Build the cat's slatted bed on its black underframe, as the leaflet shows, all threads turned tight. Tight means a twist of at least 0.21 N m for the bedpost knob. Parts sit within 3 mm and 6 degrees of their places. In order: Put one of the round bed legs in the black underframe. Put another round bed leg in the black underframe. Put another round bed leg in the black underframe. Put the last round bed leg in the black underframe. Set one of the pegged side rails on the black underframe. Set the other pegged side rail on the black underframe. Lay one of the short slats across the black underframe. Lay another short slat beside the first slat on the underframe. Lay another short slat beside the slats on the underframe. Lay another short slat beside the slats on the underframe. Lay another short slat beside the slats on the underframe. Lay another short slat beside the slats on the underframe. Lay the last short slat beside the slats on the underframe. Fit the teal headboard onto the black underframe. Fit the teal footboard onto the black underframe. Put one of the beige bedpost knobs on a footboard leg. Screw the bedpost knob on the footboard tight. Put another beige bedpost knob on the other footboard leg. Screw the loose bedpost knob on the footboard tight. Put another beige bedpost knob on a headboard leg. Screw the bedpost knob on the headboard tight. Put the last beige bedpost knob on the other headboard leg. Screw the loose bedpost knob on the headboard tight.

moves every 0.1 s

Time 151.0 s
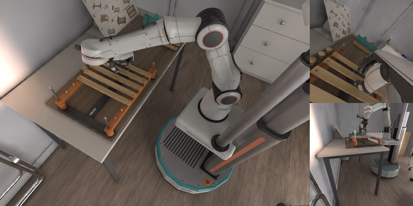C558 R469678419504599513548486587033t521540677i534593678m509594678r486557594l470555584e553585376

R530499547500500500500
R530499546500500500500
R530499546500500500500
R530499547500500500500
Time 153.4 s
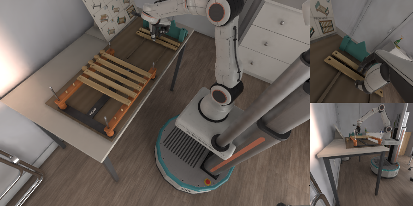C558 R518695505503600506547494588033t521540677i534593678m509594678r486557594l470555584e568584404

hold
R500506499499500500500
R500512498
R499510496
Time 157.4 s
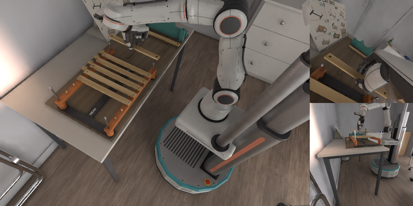C558 R483666444503600506548493587022t522546676i534589678m509588678r486560580l469560572e567579383

R472500454
R472499453
R473499454
R472499452
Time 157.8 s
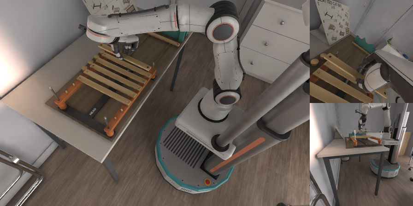C558 R471665423503600506548493587022t522546676i534589678m509588678r486560580l469560572e560582379

R471499453
R472499454
R472499454
R472499454
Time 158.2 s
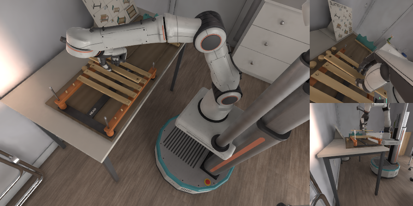C558 R459665403503600506548493587022t522546676i534589678m509588678r486560580l469560572e550587373

R472499453
R472500454
R473505456
R475511459499499501500
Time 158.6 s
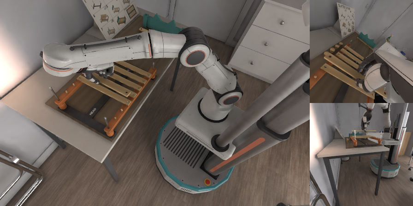C558 R448666383503600506548493587022t522546676i534589678m509588678r486560580l469560572e538596365

R480523467
R487532479
R494532490
R499524497
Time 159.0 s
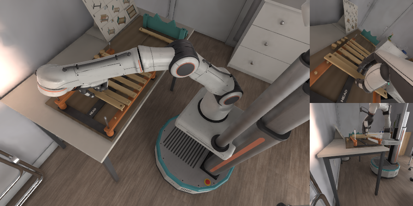C558 R443678374503600506548493588022t522546676i534589678m509588678r486560580l469560572e531604360

R501513499
R501504500
hold
hold
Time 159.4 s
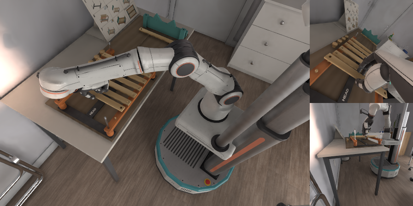C558 R443681374503600505548494588022t522546676i534589678m509588678r486560580l469560572e531605360

hold
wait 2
R501502499501499500500
R501506499501499499500
R501508499502499499500
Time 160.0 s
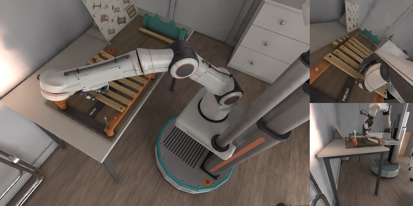C558 R443682374503600506547493588022t522546676i534589678m509588678r486560580l469560572e530605360

R501507499502500499500
R501506499503500498500
R501505499504500498500
hold
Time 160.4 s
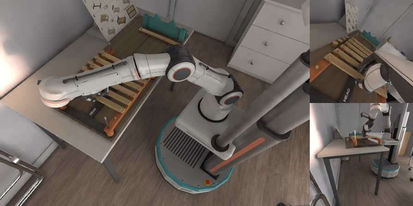C558 R443685373506599511546487588022t522546676i534589678m509589678r486560580l469560572e528608358

R501500500
hold
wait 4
R502499501
hold
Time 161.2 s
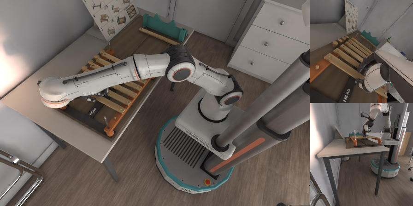C558 R443685374506599511547487588022t521546676i534589678m509588678r486560580l469560572e528608358

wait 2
R501499500t501517495i499491498m500491497
R501498499t500499500i500499500m500499500
Ri500501500m500501500
Rt500499500i500502500m500502500
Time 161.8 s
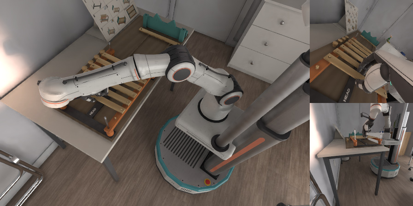C558 R443685374506599511547487588025t521543677i534590678m509590678r486560580l469560572e528608358

Rt500499500i500502500m500502500
Rt500498500i500503500m500502500
Rt500497500i500503500m500503500
Rt500497500i500502500r500499502l500499502
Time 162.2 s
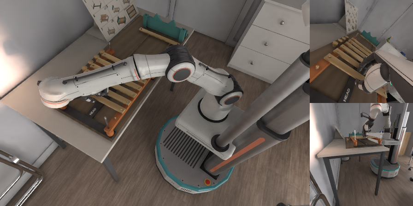C558 R443685373506599511547487588031t521541677i534593678m509592678r486560580l469560572e528608358

R501497500r500499505l501498505
R501488500r500499505l501496506
R502478501i499499500m500499500r500498509l501498507
R506471508
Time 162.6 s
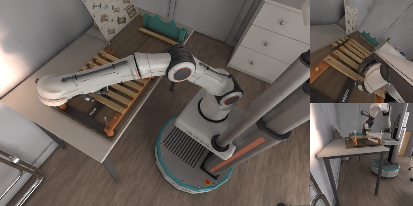C558 R443680373506599511547487588033t521540677i534594678m509594678r486558586l469556579e529607358

R512473517r500499506l500500504
R519482528
R524493537501500499500r500500503l500500502
R528500544l501500502
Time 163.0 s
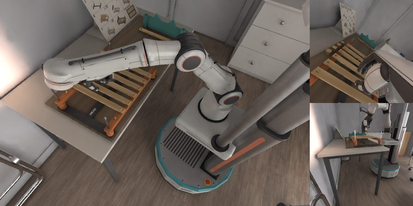C558 R449673385506599512546487588032t521540677i533593678m509593678r486557593l469556583e536598364

R530502545501501499500
R530503546
R529503546502500499500
R529503546502500499500
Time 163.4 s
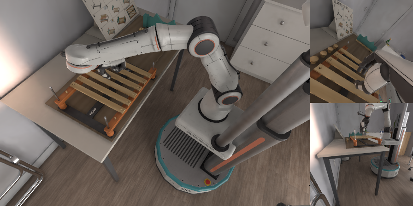C558 R461675405506599512546486587032t521540677i533593678m509593678r486557594l470556584e546589371

R530503547502501499500
R529503546
R530503546502500499500
R530503546502500499500
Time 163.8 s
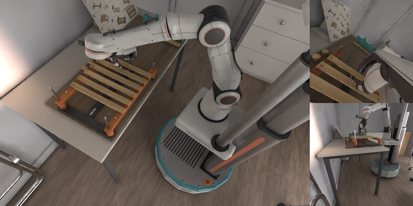C558 R473676426507599513547485587032t521540677i533593678m509593678r486557594l470556584e555584378

R529503546
R529503547502501499500
R529503547
R529503546502500499500
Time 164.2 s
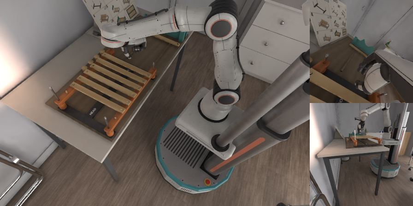C558 R484678446508599514547484587032t521540677i533593678m509593678r486557594l470556584e561581383

R529503546502500499500
R529503545503500499500
R530503547
R529503546
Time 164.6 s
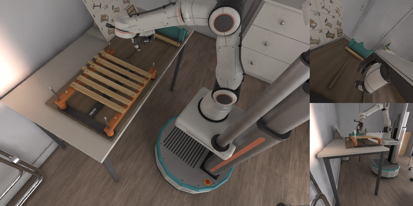C558 R496680466509598516547482587032t521540677i533593678m509593678r486557594l470556584e565580388

R529503547502501499500
R529503546
R529503546503500499500
R529503546
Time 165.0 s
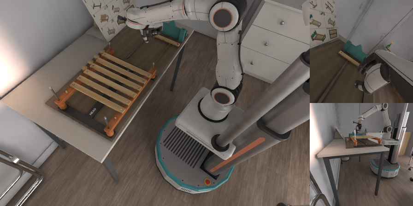C558 R508682487510598517547480586032t521540677i533593678m509593678r486557594l470556584e568581394

R528503546
R529504547502500499500
R528506545503500499500
R522514536
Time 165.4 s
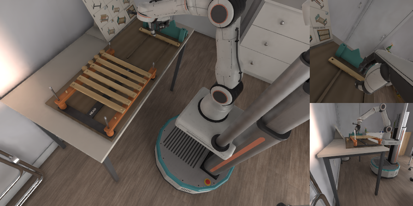C558 R519685507511598518547479586032t521540677i533593678m509593678r486557594l470556584e568582401

R516522527
R509525514
R504522506
R501513501
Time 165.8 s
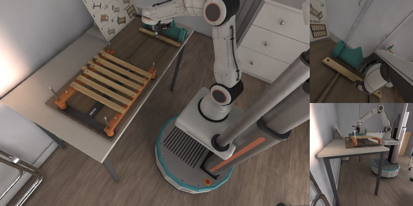C558 R523695515511598519547478586032t521540677i533593678m509593678r486557594l470556584e566586407

hold
hold
hold
hold
hold
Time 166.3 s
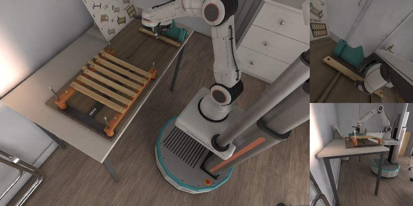C558 R523696515511597519547478586032t521540677i533593678m509593678r486557594l470556584e566586407

hold
R500499499
hold
R500499499
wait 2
R501504500
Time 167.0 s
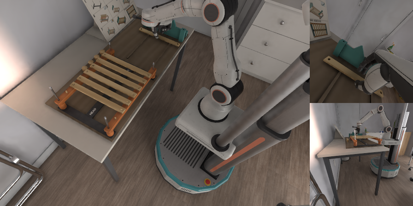C558 R523696515511597519547478586032t521540677i533593678m509593678r486557594l470556584e565586407

R501508500
R501510500
R500508499
R498505495
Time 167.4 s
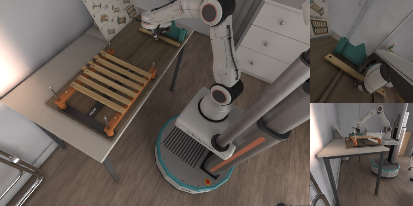C558 R523700515511597519547478586032t521540677i533593678m509593678r486557594l470556584e564587409

R496502492501500500500
R496500490
R496500491
R498499496498500501500
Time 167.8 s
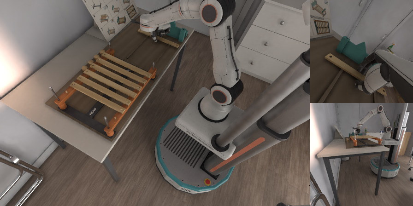C558 R521700511511597520546477585033t521539677i533593678m509593678r486557594l470556584e563587407

R501498501496500503500m500500499
R503497503494500504500
R503496503494500503500
R504496503495500503500
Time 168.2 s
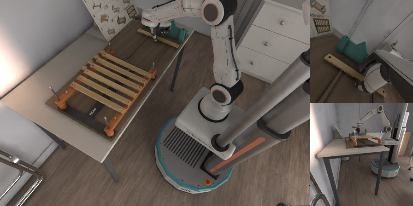C558 R521700512508599512547486587032t521540677i533593678m509593677r486557594l470556584e565586408

R503496503495500503500m500500501
R503496503495500503500
R503498503496500503500
R502502502498500502500
